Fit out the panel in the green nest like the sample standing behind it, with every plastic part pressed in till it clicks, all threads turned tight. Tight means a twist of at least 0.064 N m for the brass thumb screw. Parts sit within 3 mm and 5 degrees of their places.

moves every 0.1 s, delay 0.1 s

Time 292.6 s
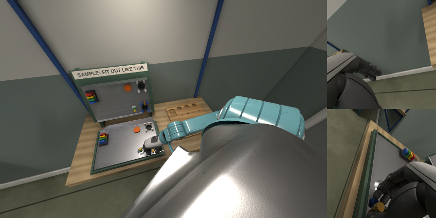C546 R485645309497600499400497494023t515528624i523566625m506566625e577575329 L387596224500600500576499435096t515512623i521394624m504394625e406571139 E450546

R500500503501460501500
R499500503501461501500
R499499502501457500500
R499499500501451500500
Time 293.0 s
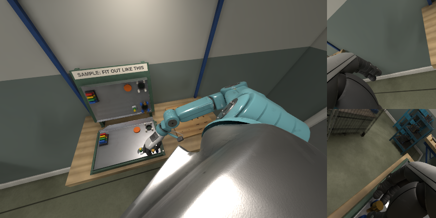C546 R485645311497600500416498446023t515528624i523566625m506566625e570571336 L387596224500600500576499435096t515512623i521394624m504394625e406571139 E450546

R498499499501447501500
R498499500501446501500
R499500500501445500500
R499500500502444500500
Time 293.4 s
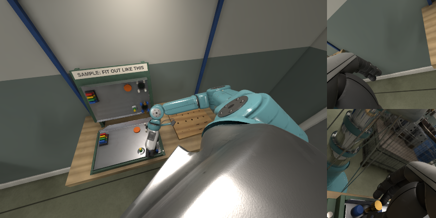C546 R484645311496600499476499403023t515528624i523566625m506566625e556577338 L387596224500600500576499435096t515512623i521394624m504394625e406571139 E450546

R499500500502456500500
R500500500501479499500
R501500501501494499500
hold
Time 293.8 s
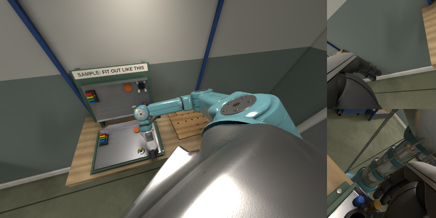C546 R485645311497600499536500407023t515528624i523566625m506566625e542581339 L387596224500600500576499435096t515512623i521394624m504394625e406571139 E450546

R499500500
Rt500505500i501495500m500495500
hold
Ri500495500m500495500
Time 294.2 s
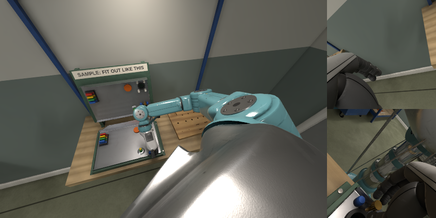C546 R484645311497600499536500407018t515530624i524564625m506564625e541581339 L387596224500600500576499435096t515512623i521394624m504394625e406571139 E450546

Rt500504500i500495500m500495500
Rt500504500i500495500m500495500
Ri500499500m500495500
Rt500502499i499497499m500499499
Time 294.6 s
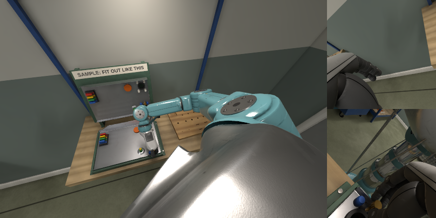C546 R484645311497600499536500407010t515534624i524559626m506559626e541581339 L387596224500600500576499435096t515512623i521394624m504394625e406571139 E450546

Rt501509497i498494498m500496498
Rt501513496i498492498m500495497
Rt501512496
R500500500500513500500t501512496i499492497m500494497
R500501500499535500500
R501501499498551500500t501512496e543489500
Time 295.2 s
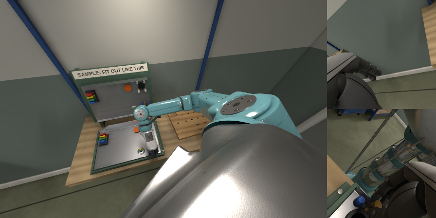C546 R484645311497600500529500404008t516536624i524558626m506558625e543581339 L387596224500600500576499435096t515512623i521394624m504394625e406571139 E450546

R501500499498556500500t501514495m499493497
R501500500498555500500t502516495i498492498
R501501500498553500500t502517494i498492497m499492496
R501501499498550500500i498491497
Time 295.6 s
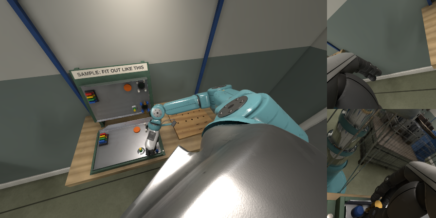C546 R485645311497600500453498412007t515536624i524558625m506558625e562575338 L387595224500600500576499435096t515512623i521394624m504394625e406571139 E450546

R500501498498546500500e528497486
R499500498498542500500e527512477
R499500498498542500500e525523468
R499501498499545500500
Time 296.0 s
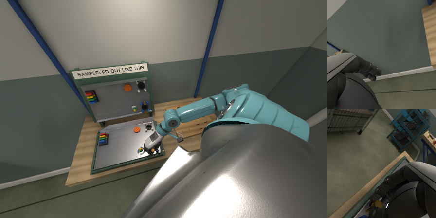C546 R485645310497600499405497469006t514536624i524556625m506557625e577576328 L387596224500600500576499435096t515512623i521394624m504394625e406571139 E450546

R499501498499548500500
R498500499499553500500
R499500499498556500500t504518494i498494498
R499500500498558500500
